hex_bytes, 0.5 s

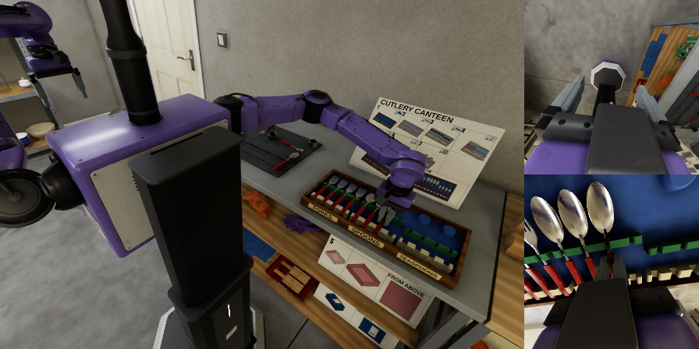R 405 587 555, 2 100 1, 75 -1 -66, 11. L -620 304 788, 0 100 0, 67 0 74, 94. Base. Camera 1486, 2 60 80, 100 -3 0

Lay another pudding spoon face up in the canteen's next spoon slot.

800800800800800800BCB800800800800800800000800800800
